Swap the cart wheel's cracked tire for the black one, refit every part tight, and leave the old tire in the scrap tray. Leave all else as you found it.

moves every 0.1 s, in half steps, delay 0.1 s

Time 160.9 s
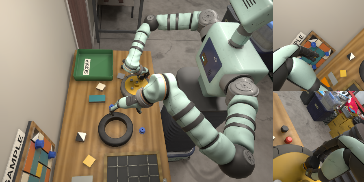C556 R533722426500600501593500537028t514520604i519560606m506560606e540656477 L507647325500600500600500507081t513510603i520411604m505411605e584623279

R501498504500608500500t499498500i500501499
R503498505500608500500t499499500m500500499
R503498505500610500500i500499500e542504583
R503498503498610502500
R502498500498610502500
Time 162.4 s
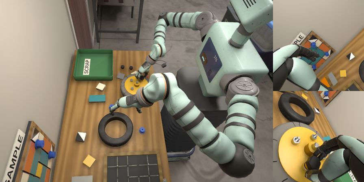C556 R533722427501600499409500458032t513517604i520562606m506562605e567675511 L507647325500600500600500507081t513510603i520411604m505411605e584623279

R504498499502602502500
R504498499503586503500i500494500m500496500
R504496499504548501500i500498500m500496500e527560430
Rt500499500m500496500
Rt500503499i500496499m500498499
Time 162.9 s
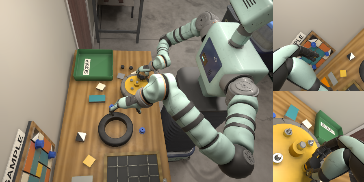C556 R533722426500600499407500537024t513521605i520557606m506558605e573698488 L507647325500600500600500507081t513510603i520411604m505411605e584623279

Rt501509498i500493498m500496498
Rt501514497i499491498m499494498
R504498501t501513497
Rt501513497m500494498
R503498503500490500500i499491498e493490513
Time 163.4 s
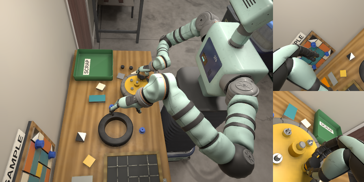C556 R533722426500600500407500538022t513522604i520556606m505557605e572699487 L507647325500600500600500507081t513510603i520411604m505411605e584623279

R502498502500456500500e478454557
R502498502500422500500
R502498502500402500500
R502498502498392498500
R502498502498390498500
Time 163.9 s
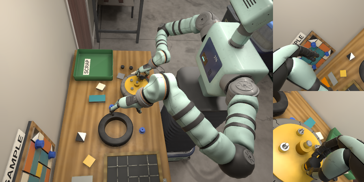C556 R533722426500600501401500487021t513522604i521556606m506557605e567684503 L507647325500600500600500507081t513510603i520411604m505411605e584623279

R502498502498390500500
R502500502498390500500
R502498502498394498500
R500498502498396498500
R498498502498398500500
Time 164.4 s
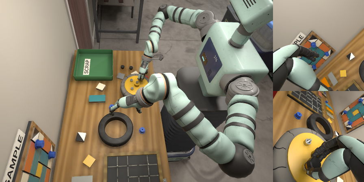C556 R533722427500600501461501408021t513523604i521555606m506557605e564660515 L507647325500600500600500507081t513510603i520411604m505411605e584623279

R498496502498396500500
R500496500498392500500
R500498498498390498500
R500498498500390498500
R502496498500388500500
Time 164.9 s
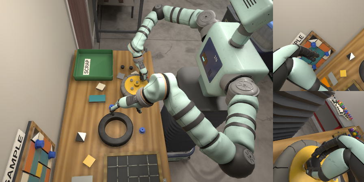C556 R532722427500600500557500418021t514523604i521556606m506557605e553658504 L507647325500600500600500507081t513510603i520411604m505411605e584623279

R502496498500388500500
R503496497500390500500
R502496498502390500500t498512497i498491497
R502496498502390500500
R502496498500392500500m500495499e479480434
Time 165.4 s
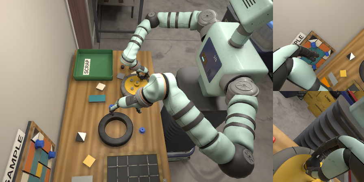C556 R532722427500600499600500508021t515523604i521556606m506557605e542657483 L507647325500600500600500507081t513510603i520411604m505411605e584623279

R502496498500422500500t499506499i499496499m500498500
R502496498502466500500t501500500i500500501m500500499
Rt501499500i500501500m500501499
Rt500498500i500501500m500501500
R504498501500526500500t499498500i500501499m500502500
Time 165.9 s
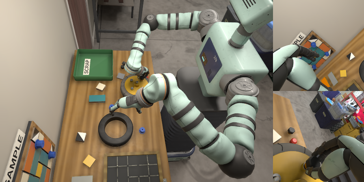C556 R532721426500600500580500560024t515522605i521558607m506558605e539654473 L507647325500600500600500507081t513510603i520411604m505411605e584623279

R504498501500572500500t500496500i500503500m500503500
R502498502500600500500t499496500i499505499m500503500
R499498504500608500500t499497500i499503499m500501500
R501498504500610500500
R503498505500610500500t499500500
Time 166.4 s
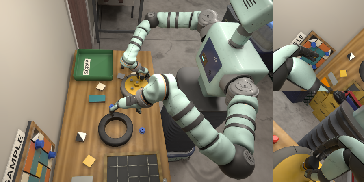C556 R532722426500600500600500497032t514517605i521562605m506561605e542656484 L507647325500600500600500507081t513510603i520411604m505411605e584623279

R503498505498608500500t499500500
R502496502498608502500e544496581
R502496502500610502500
R502498502500610500500i500499500
R502498502500606500500
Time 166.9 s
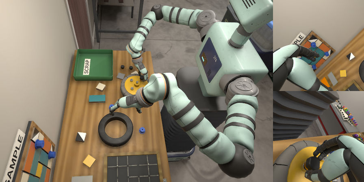C556 R532722426500600501547501412032t513517605i520562605m506561605e553655505 L507647325500600500600500507081t513510603i520411604m505411605e584623279

R503498503500600502500
R508498500498596502500e536520532
R507496497498598502500e542564521
R502496500500604502500
R502498500500608502500
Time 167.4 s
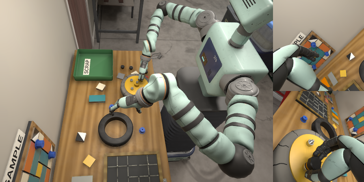C556 R533722427501600501454501411032t513517605i520561605m506561605e563658515 L507647325500600500600499507081t513510603i520411604m505411605e584623279

R502498500499610504500
R500496500501610504500
R500496498502608502500t500505500i500497500m500497500
R502496498502600502500t500506500i500496500m500496500
R504498499504590501500i500496500m500496500e517592403
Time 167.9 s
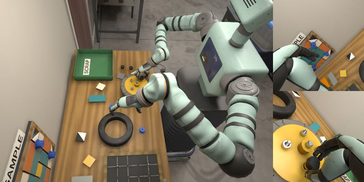C556 R533722427501600499400501494030t513518605i520561605m506561605e565681503 L507647325500600500600500507081t513510603i520411604m505411605e584623279

R504498499504558501500t500500499i500496500m500496500
Rt500501499i499500500m499500500
R504498501502502500500t500506499i499499500m500498499
R503498503t501512498i499497499m500496498
R503498505500468500500t501514497i499494499m500493498e490472535
